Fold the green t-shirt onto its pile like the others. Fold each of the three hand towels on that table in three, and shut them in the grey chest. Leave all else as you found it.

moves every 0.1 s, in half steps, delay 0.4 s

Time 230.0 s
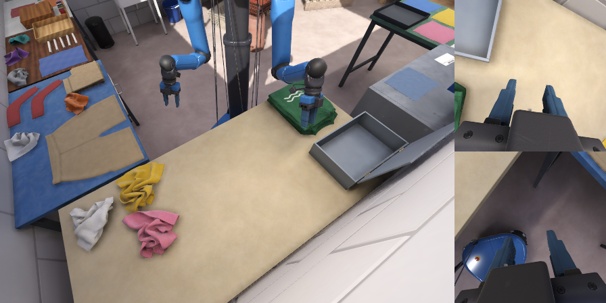C558 R410706457486596478402489517054e452683535 L578684398500587451420471448043e561680488

R465494509498532496500 L425528540503530488500
R465494509498532496500 L423526538503530488500
R467494509498532494500 L421528540503528488500
R466494507498530494500 L419528540503528488503
R472496506500524496500 L419528540503530488500
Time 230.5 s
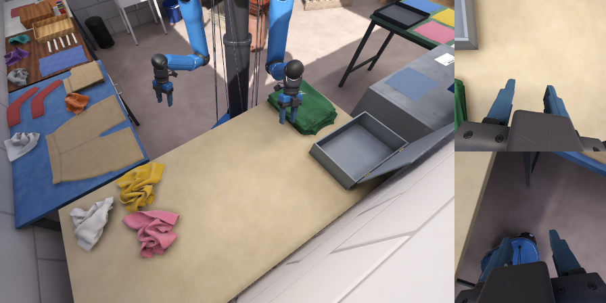C558 R400704460484597480412495548058e451683529 L555692410497589454404484475046e554683504

R480496504500518498503 L421526538503530488500
R490498503 L434522531501524490500
R498498502500502500500 L454516522502516494500
L477508512502508498500
L492502505
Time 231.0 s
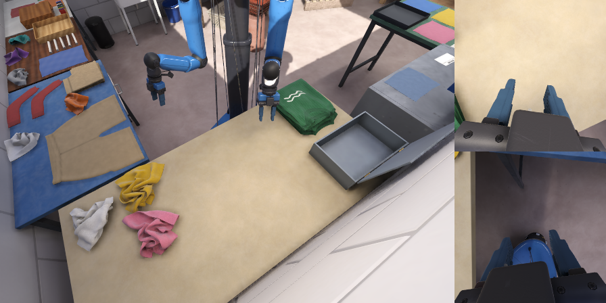C558 R392703461484597482426500567058e448684525 L535699420497590457400496499048e554684513

hold
hold
hold
hold
R500500500 B501498502
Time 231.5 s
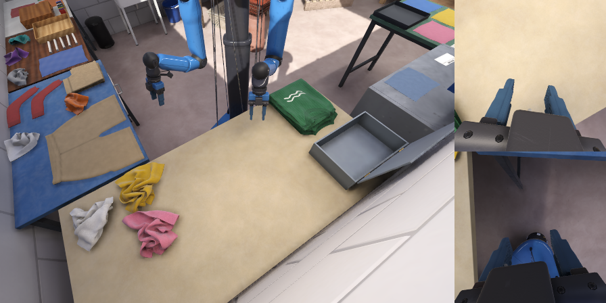C558 R391703461483597483428500569061e447684524 L527702424496591458400500509049e555684516

B503491510
B507482520
B512472531
B517464541
B520456549
B523450556
B525446562
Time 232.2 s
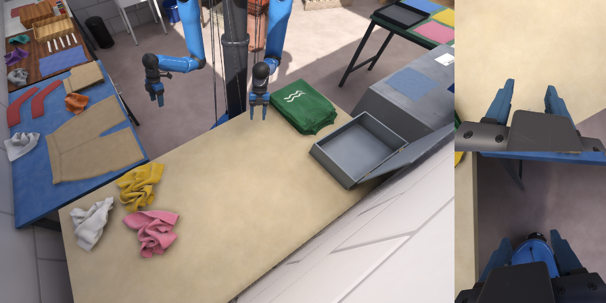C558 R390702456484597482425500566061e441684519 L527702424498591458400500505049e549684516

B527443566
B528441568
B528440569
B528441568
B527444565
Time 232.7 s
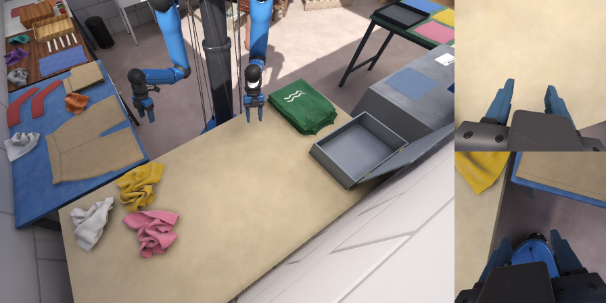C558 R382703427488597479414500551061e423684500 L523702420506591458401500487049e530684516

B525448561
B521454553
B518460546
B514468537
B510476527
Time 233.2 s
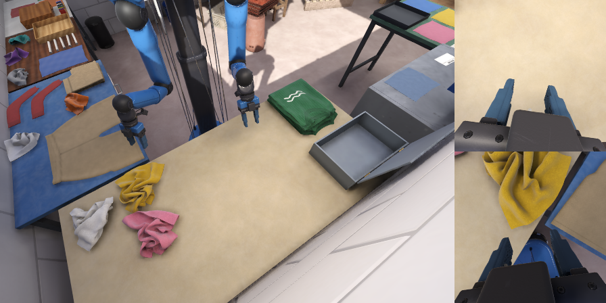C558 R382703381494597477403500525061e400684461 L519702414517591461409500460049e497684508

B506485516
hold
hold
hold
hold
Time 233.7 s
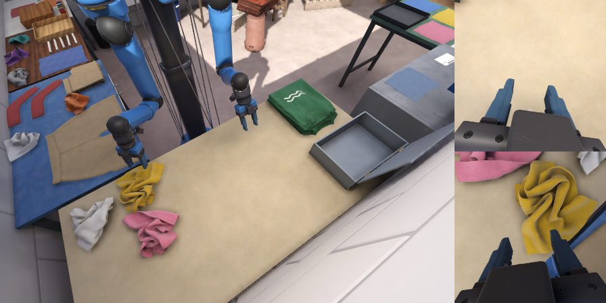C558 R388703358497597476401500511061e394684442 L518702411523591465415500447049e484684501

hold
hold
R486504501502494502500
R475508508504488504496
R463510513504482506500
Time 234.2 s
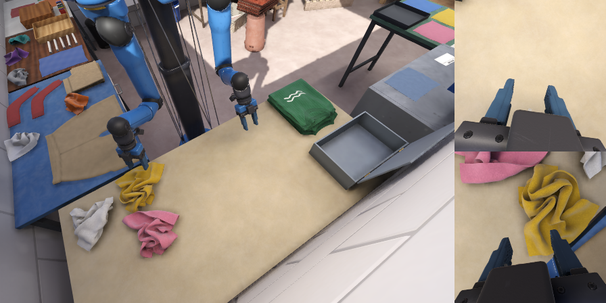C558 R388702359497597476401500510061e394684442 L519702412523591464416500446049e484684501

R453512516507476508494
R445516516509474509500
R445518514509474509497
R445516514507474510500
R445516514507474510500
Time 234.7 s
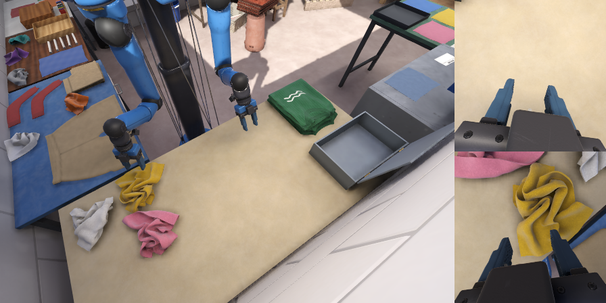C558 R381704360497598479400497499061e394684443 L518702411523591464416500446049e484684501

R445516516509474509500
R447514516509474509497
R457512513507480508500
R471508508504486506500
R484504503502492504500
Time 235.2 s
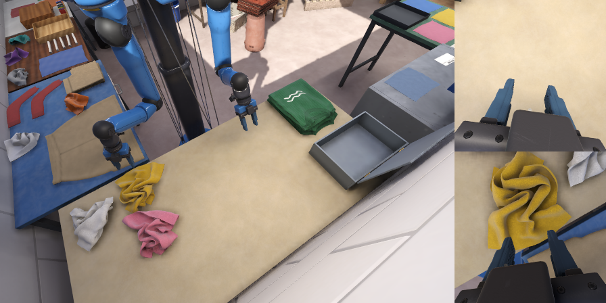C558 R366709364494599485404490473053e394684442 L518702411523591464416500446049e484684501

hold
hold
hold
hold
hold
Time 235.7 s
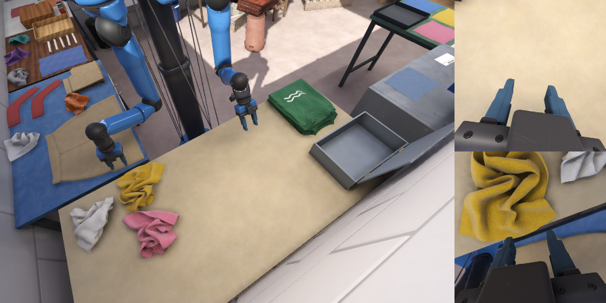C558 R358712367491599488410487459050e394684441 L518702411523591464416500446049e484684501

R502500498
R506500498500498500500 B500500498
R508498495 B500500495
R512498493500498500500 B500500493
R513500491500496500500 B499500492
R515500491500496500500 B499500491
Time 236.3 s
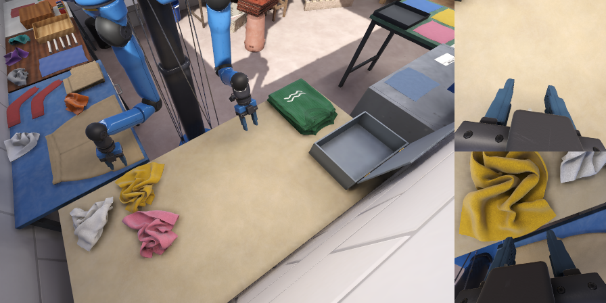C558 R358712366491599488410486459050e394684441 L518702411523591464416500446049e484684501

R519500489500496500500 B500500489
R523500486500494500500 B500500487
R525500484500494500500 B499500485
R527500484500494500500 B499501484
R531500484500494498500 B499501483
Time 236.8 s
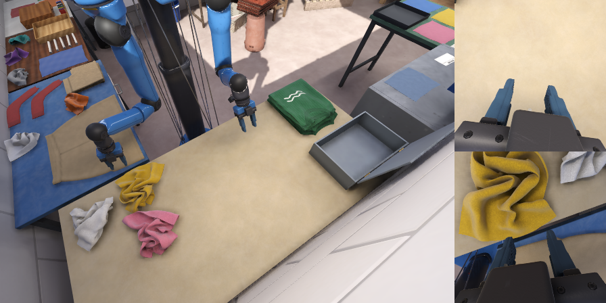C558 R358712366490599488410486459050e392684442 L516702409522591464414500449049e485684499

R533498481500492498500 B499500482
R533498479500492500500 B499500480
R535500479500492500500 B500500479
R539500479500492500500 B500500479
R540500477500490500500 B499500478
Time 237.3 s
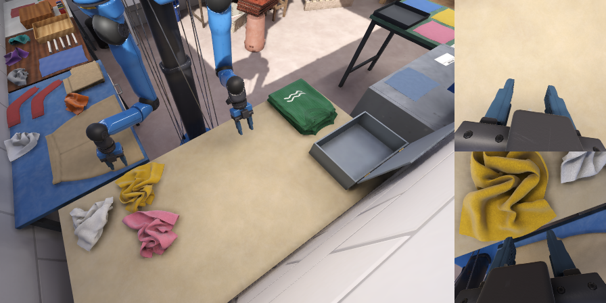C558 R358712366490599488410486459050e389684443 L511702405520591463411500454049e485684497

R538500477500490498500 B499500477
R540498477498490498500 B499500477
R540498477498490500500 B499500477
R540500475500490500500 B499500476
R542500475500490500500 B499500476
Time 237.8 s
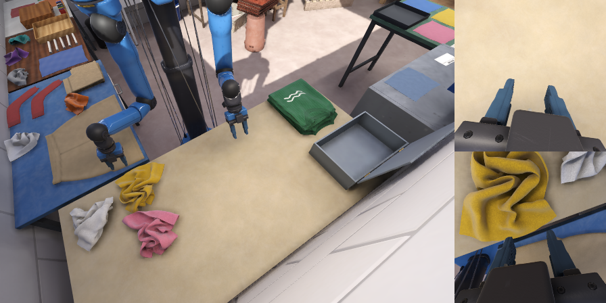C558 R358712366490599489410486459050e384684444 L504702398516591461408500462049e486684492

R542500477500492498500 B499500476
R540500477500492498500 B499500476
R540498477500490500500 B499500476
R538498477500490500500 B499500477
R537500479500492500500 B499500478
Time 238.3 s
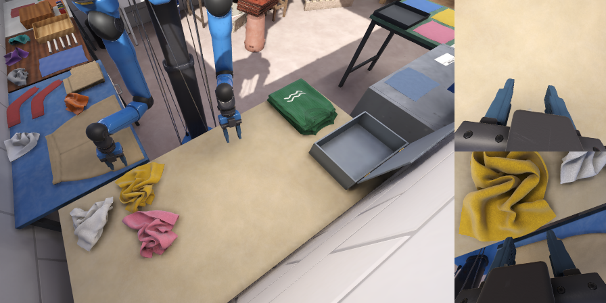C558 R358712366490599488410486459050e381683445 L496702393513591460405500470049e486684488

R536500477500492500500 B499500479
R537500479500492498500 B499500480
R535500481500492498500 B499500481
R531498482498492500500 B499500481
R529498482498492500500 B500500482
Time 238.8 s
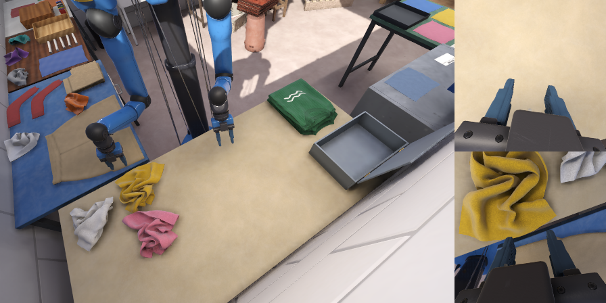C558 R358712367490599489410486459050e378683446 L487702388509591459402500478049e485684484

R527500484500494500500 B500500484
R525500484500494500500 B499500486
R523500486500494500500 B499500487
R519498491500496498500 B500501489
R515498491500496498500 B500501491
